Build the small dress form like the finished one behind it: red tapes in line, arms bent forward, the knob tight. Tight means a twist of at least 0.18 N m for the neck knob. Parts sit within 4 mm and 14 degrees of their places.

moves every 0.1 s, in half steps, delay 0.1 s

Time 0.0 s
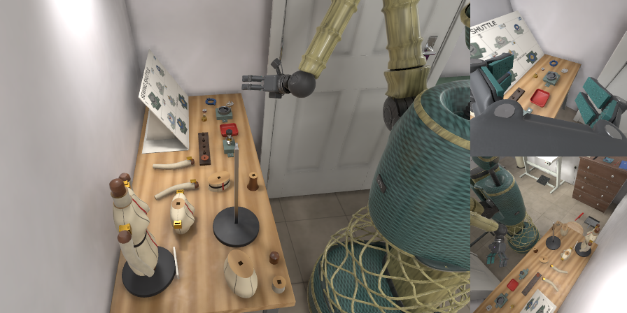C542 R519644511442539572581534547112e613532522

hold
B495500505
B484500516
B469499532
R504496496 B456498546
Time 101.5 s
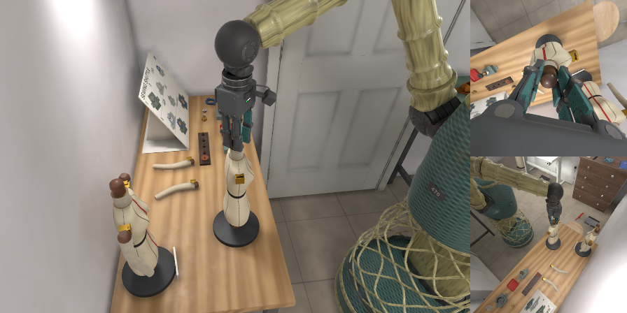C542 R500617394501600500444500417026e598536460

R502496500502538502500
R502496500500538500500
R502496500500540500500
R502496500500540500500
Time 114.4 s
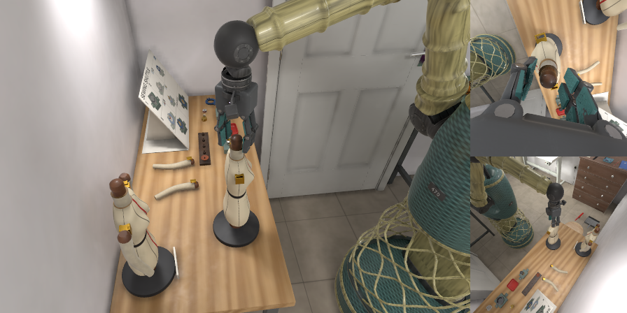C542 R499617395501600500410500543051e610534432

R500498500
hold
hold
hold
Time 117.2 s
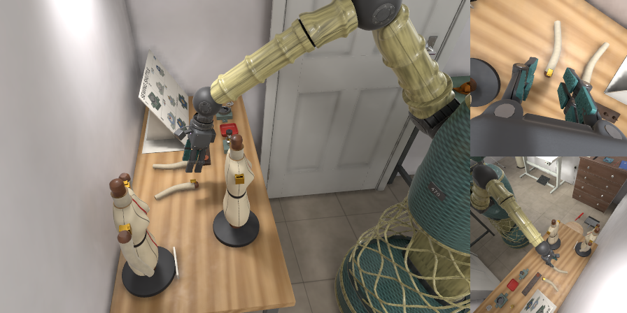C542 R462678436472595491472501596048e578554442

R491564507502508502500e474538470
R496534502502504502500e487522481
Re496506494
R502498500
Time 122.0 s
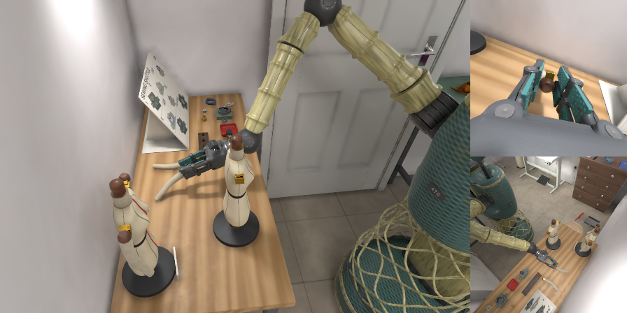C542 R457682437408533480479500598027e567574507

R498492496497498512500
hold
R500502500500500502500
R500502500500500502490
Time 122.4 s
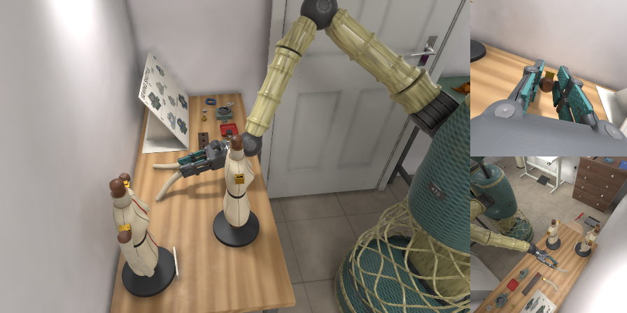C542 R456681436406526479478500598026e565578510

R500500498500500500490
R500498500500500500490
hold
hold
hold
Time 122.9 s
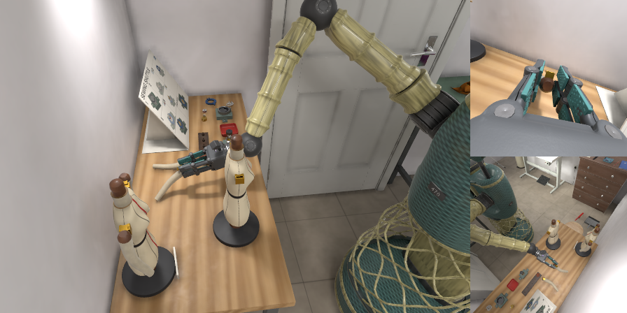C542 R456681436406525479478500598025e565579511

R504468496502494500500
R511440493504488502500
R521438490508478505500
R525454486511470509500e534490549
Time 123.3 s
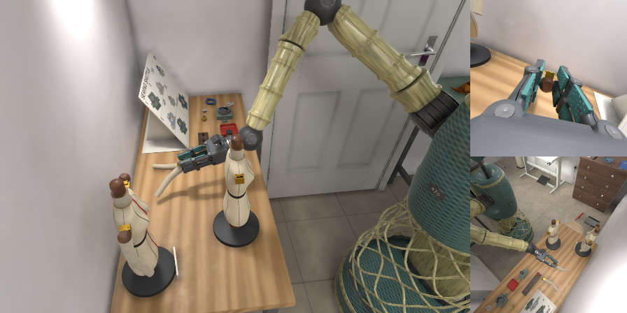C542 R458673436407525474472498596025e568576513

R523464488513466509500
R525464488514464505500
R527456490512462503500
R525450492512462501500
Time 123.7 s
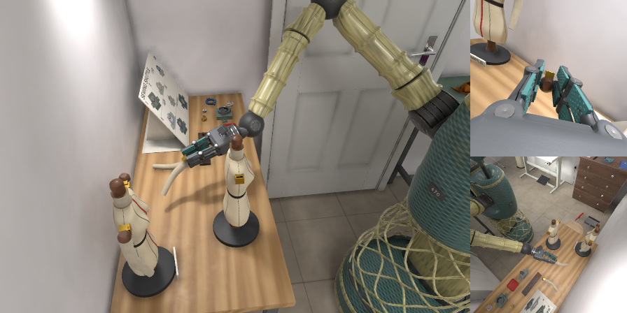C542 R463665433415524454450487586025e576574525

R520444498512464495500
R518434501515466491500
R516420507515468485500
R513414513515472481500
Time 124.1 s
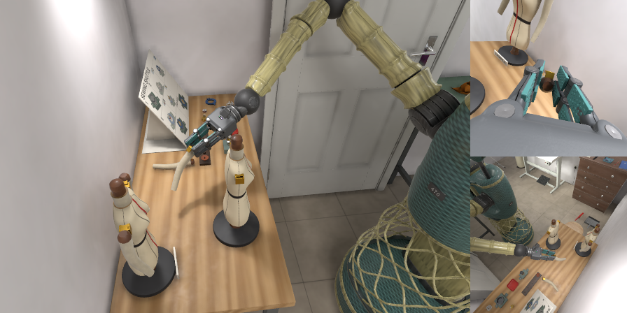C542 R467652433430533436429482569025e585579542

R515414515518472479500
R523418514519472481500e515530537
R529422510519470485500e510520523
R533426509521470488500e507504509
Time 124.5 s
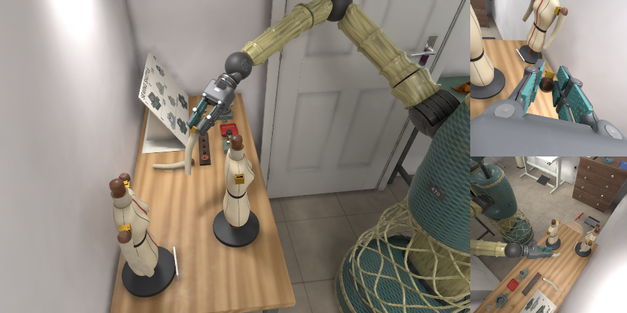C542 R472634436450550430415484550025e591585553

R538434503521470490500
R540440497523472490500
R541454487525472490500
R540466475527474490500
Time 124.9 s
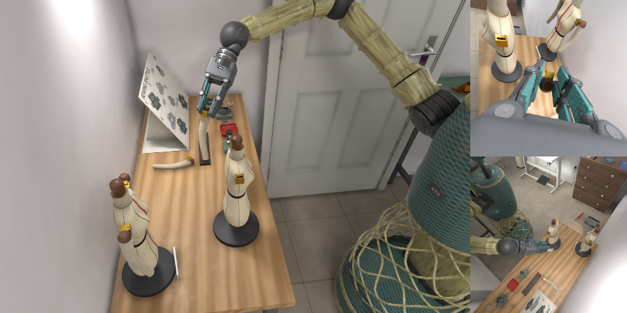C542 R480620437469564430405485528025e593584552

R539480465529474492500
R537488459531476492500e480454440
R536498455531478490500e477454434
R534504450531480490500e477452426
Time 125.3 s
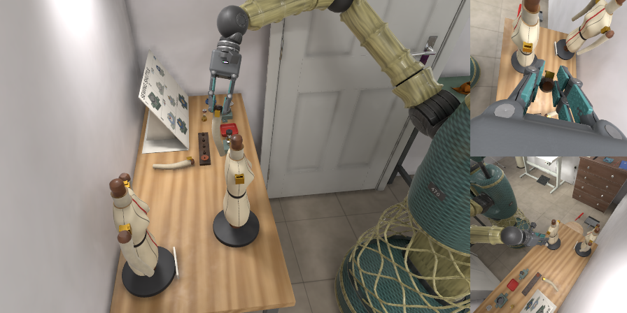C542 R488617430485580441401487507025e590574542

R534508444531480490500e478454420
R534512444531482492500e478458420
R528520454525486494500
R518528469516490497500
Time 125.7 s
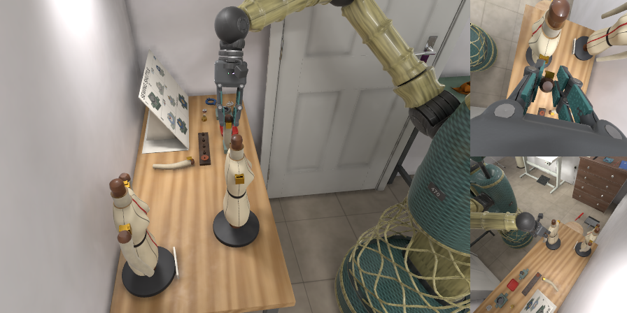C542 R495619418497591460401493491025e585565526

R507522486508494499500
R502508496
hold
hold
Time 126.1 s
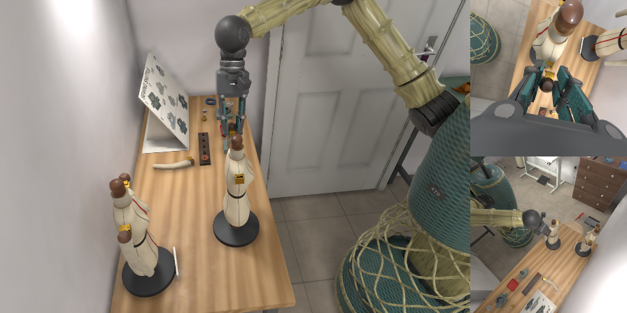C542 R497623416500594465401495487025e584562520

hold
R503506490
R505512482500502498500
R503518484
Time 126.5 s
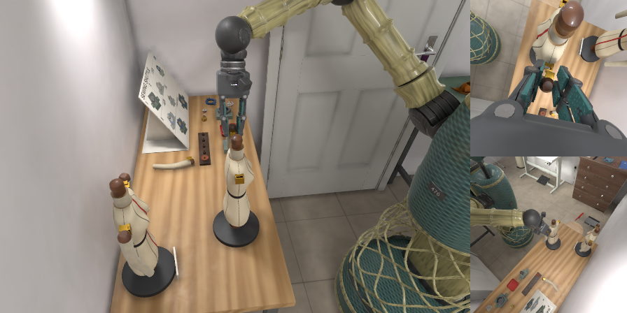C542 R498624414500594465401495488025e583562519

R501518492
hold
hold
R502498500
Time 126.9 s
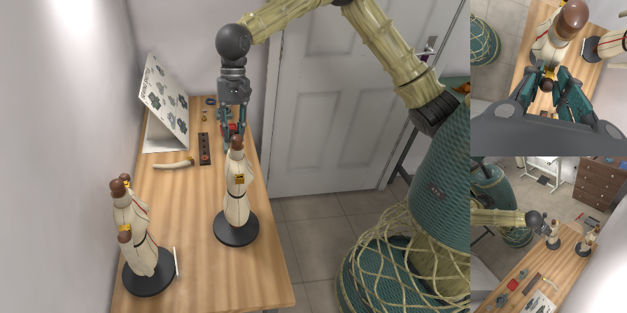C542 R498627413500594465401496488025e583562518

hold
R500500500
R500504500
R502508500
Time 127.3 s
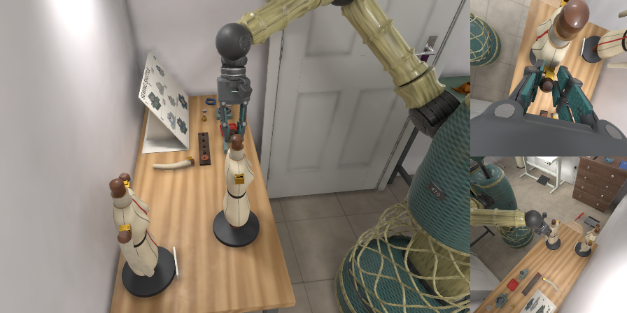C542 R498627413500594465401496488025e583562519

R504510500e498508506
R502512500e496508504
R500512500e496504502
R502512498e498502500
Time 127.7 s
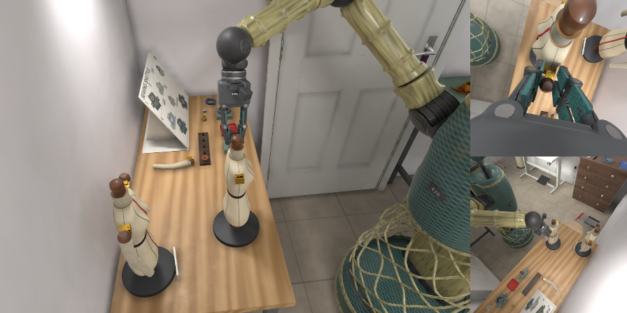C542 R498630413500593465401496488025e582563520

R502512498e498502500
R500512500e498504500
R500510500e496504502
R500500500
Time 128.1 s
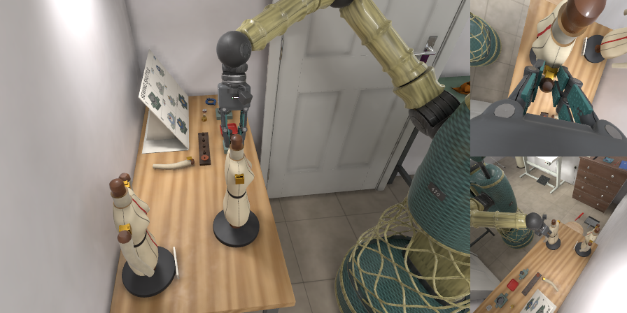C542 R498631413500593464401496488025e582564520

hold
hold
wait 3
R500500498500500500526
R500498498
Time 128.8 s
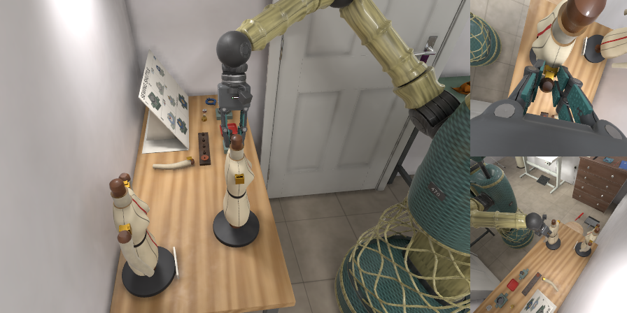C542 R498631413500594465401496488025e582564520

hold
hold
hold
hold
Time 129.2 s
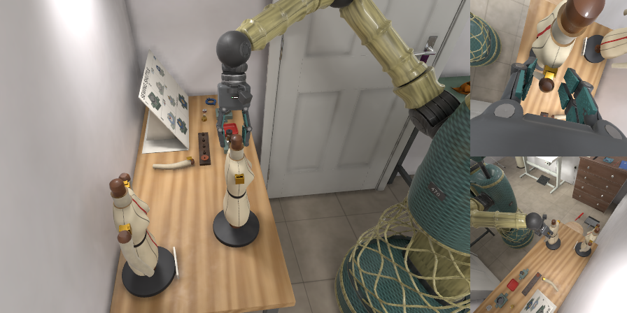C542 R498631413500594465401496488051e582564520

R502498500
hold
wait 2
R499472508
R499440518
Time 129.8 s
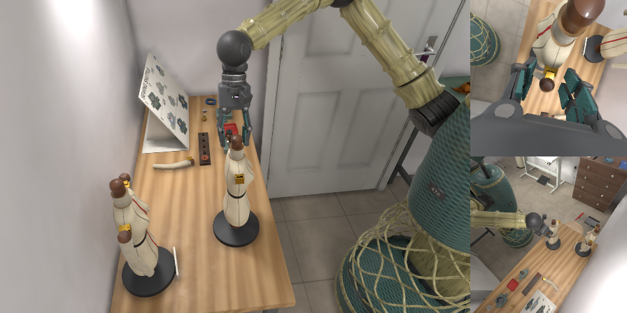C542 R498631414500594465401496488051e582564520

R501414518e520480500
R501402510e519478493
R500398504502500500500e515476485
R500394500e514476479
